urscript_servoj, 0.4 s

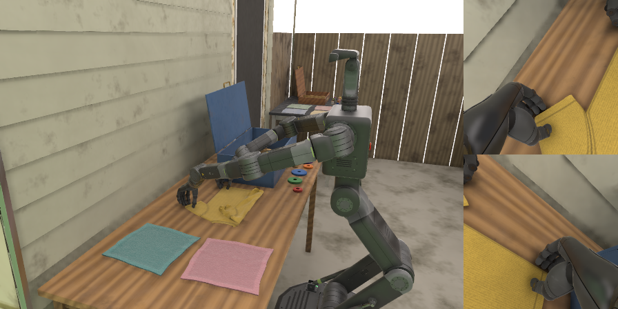R joints 73 25 -99 73 40 -52 74, 600 -124 796, 0 0 -100, 100 -4 0, 26, tips 15 27 124, 21 67 125, 4 67 125, -12 68 122, -28 70 109. L joints 72 15 -91 37 90 -34 -10, 673 127 796, 0 0 -100, -87 49 0, 28, tips 15 -25 124, 21 -68 125, 4 -68 125, -13 -69 122, -28 -71 110. Torso joints 320. Base. Camera -62 1545 1572, 33 -89 -31, -94 -35 1
servoj([1.2724, 0.4381, -1.7337, 1.2823, 0.6954, -0.9118, 1.2924]) # right
rq_move(187) # right
set_thumb([0.015, 0.027, 0.124]) # right
set_index([0.021, 0.067, 0.125]) # right
set_middle([0.004, 0.067, 0.125]) # right
set_ring([-0.012, 0.068, 0.122]) # right
set_little([-0.028, 0.070, 0.109]) # right
servoj([1.2499, 0.2534, -1.5964, 0.6373, 1.5667, -0.6000, -0.1756]) # left
rq_move(181) # left
set_thumb([0.015, -0.025, 0.124]) # left
set_index([0.021, -0.068, 0.125]) # left
set_middle([0.004, -0.068, 0.125]) # left
set_ring([-0.013, -0.069, 0.122]) # left
set_little([-0.028, -0.071, 0.110]) # left
set_torso([0.320])
set_base([0.000, 0.000, 0.0000])

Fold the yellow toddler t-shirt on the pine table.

servoj([1.2705, 0.4440, -1.7340, 1.2958, 0.6870, -0.9166, 1.3011]) # right
rq_move(198) # right
set_thumb([0.015, 0.031, 0.124]) # right
set_index([0.021, 0.065, 0.125]) # right
set_middle([0.004, 0.066, 0.125]) # right
set_ring([-0.013, 0.062, 0.122]) # right
set_little([-0.028, 0.064, 0.109]) # right
servoj([1.2500, 0.2673, -1.6043, 0.6641, 1.5541, -0.5937, -0.1540]) # left
rq_move(195) # left
set_thumb([0.015, -0.031, 0.123]) # left
set_index([0.021, -0.065, 0.125]) # left
set_middle([0.004, -0.067, 0.125]) # left
set_ring([-0.013, -0.063, 0.122]) # left
set_little([-0.028, -0.065, 0.110]) # left
set_base([0.000, 0.000, 0.0001])
